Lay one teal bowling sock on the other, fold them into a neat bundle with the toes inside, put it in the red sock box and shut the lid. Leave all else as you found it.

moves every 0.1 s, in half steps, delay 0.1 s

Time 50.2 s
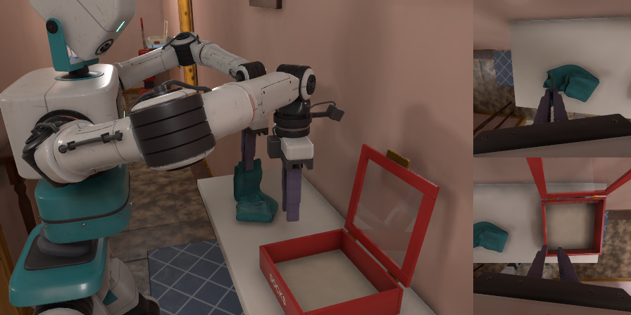C523 R525608422500600501511501401028e482539360 L505619502494599514539515409007e462542554

L515540439514522503500
L511548442512520503500
L509548444512518503500
L509544450510516503500
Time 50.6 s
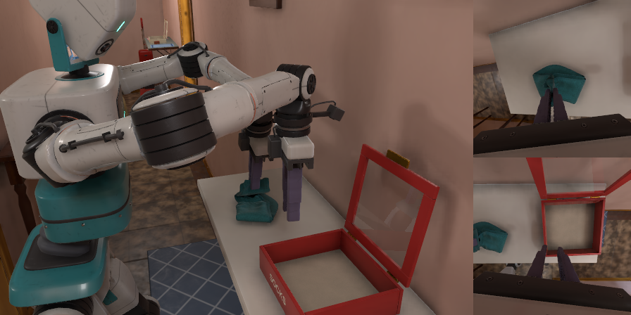C523 R525608422500600500511500401028e483539361 L509629486494596526522527406007e471549529

L508536458508514500500
L505520476504510500500
hold
hold
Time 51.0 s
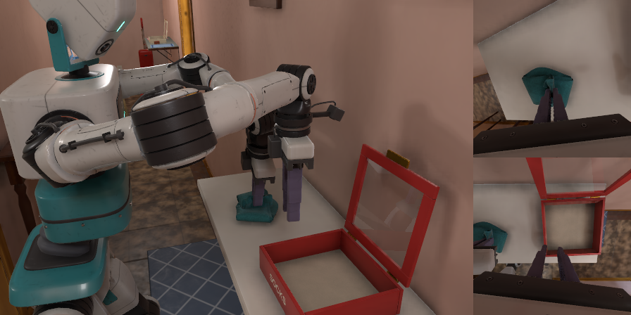C523 R525608422500600500511500401028e483539361 L510634481495595530515531406006e472553520

L500500500
hold
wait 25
R500500500500500500538 L500500500500500500521
hold
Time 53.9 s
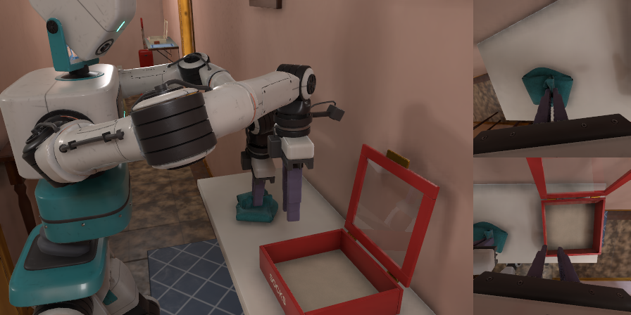C523 R525608422500600500511500401028e483539360 L510634481495595530515531406006e472553521

hold
hold
hold
hold
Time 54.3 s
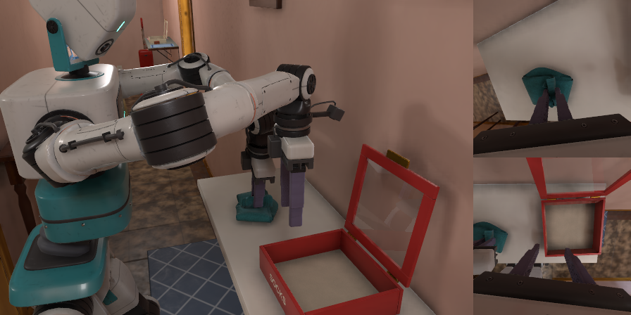C523 R525608422500600500511500401066e483539360 L510634481495595530515531406027e472553521

L500500492498500498500
L506502468486500497500
L509498446476500497500
L509488438472500497500
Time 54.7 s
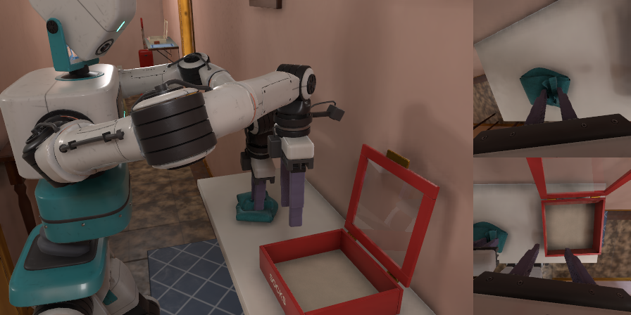C523 R525608422500600500511500401066e483539360 L511634476496597524515524404027e472553521

L507470446470500494500e499486520
L501440478474500495500e491466550
L491424518480500497500e488460569
L479444559488500499500e481468593
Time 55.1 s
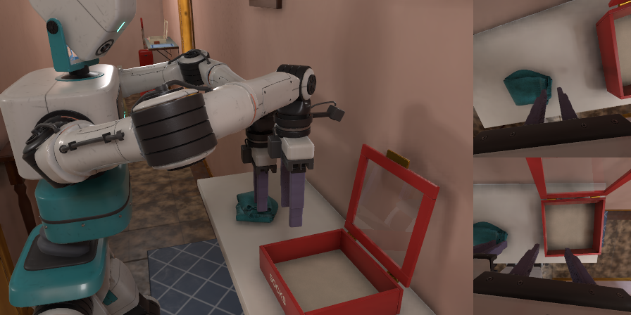C523 R525608422500600500511500401066e483539360 L512624468500600504516504401027e470548531

R497502510 L470470587
R490508536 L465486598498500502500
R485512563498500500500 L465492602500500502500
R480514581 L465494602
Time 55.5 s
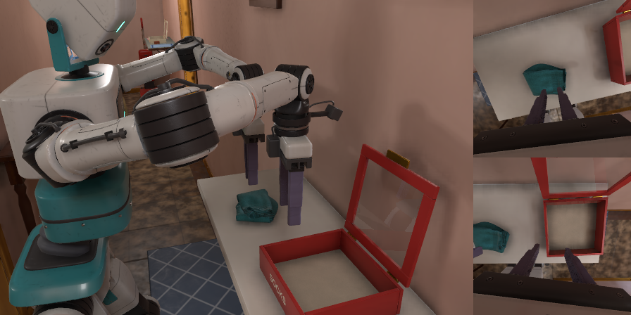C523 R524609427500600500511500401066e486538365 L505618487501600499516499401027e463544553

R477516589498500500500e531484568 L465494602
R477518591 L465492602e444494581
R479516591498500500500 L465492602e438492577
R479516591 L465492600
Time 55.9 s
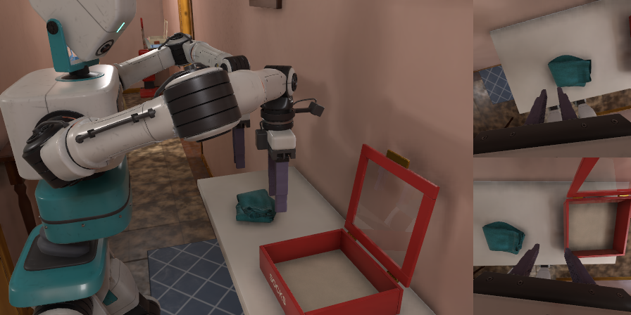C523 R519613447500600498511498401066e492535382 L497616509501600499516499401027e450543572

R477518591 L465494598
R477518591500500500500 L465494598
R477518591498500500500 L467492596
R477516591 L469492589
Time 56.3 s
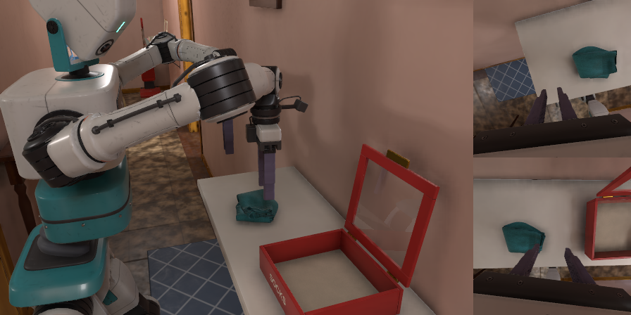C523 R515616464500600496510497401066e496536395 L490614528500600499516499401027e438545584

R478516587e502504586 L476494571
R480514577500500498500 L488498537
R487512561
R494508532500500500500 L500500500
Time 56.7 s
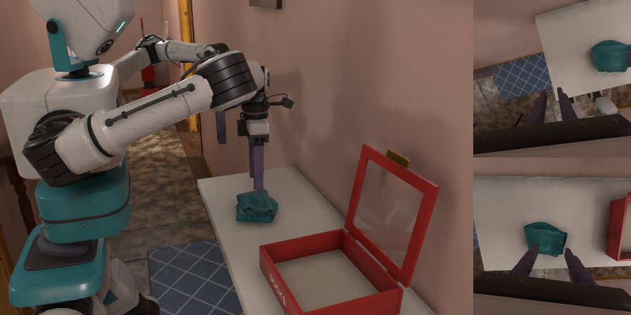C523 R509620485501600495510495401066e496538418 L485613543500600500516500401027e427548591

R500502508
hold
hold
R500518498500502500500
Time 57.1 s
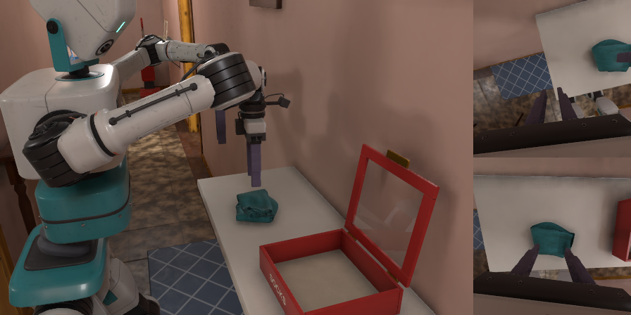C523 R509621488500600495510495401066e496538419 L485613543500600500516500401027e427548591

R500540498500504500500
R498558496500506500500
R498566494500508500500
R498558496
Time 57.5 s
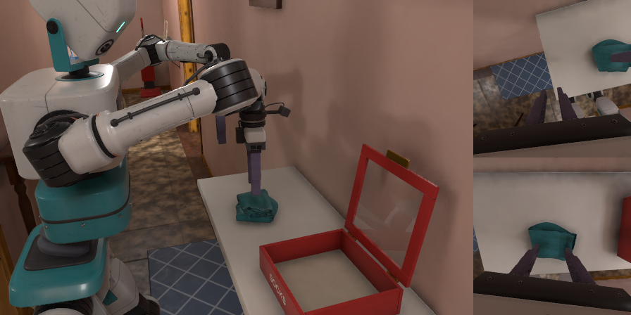C523 R509630487500600494507494400066e498544419 L485613543500600500516500401027e427548591

R500546498
R500536500
R500530500
R500518500
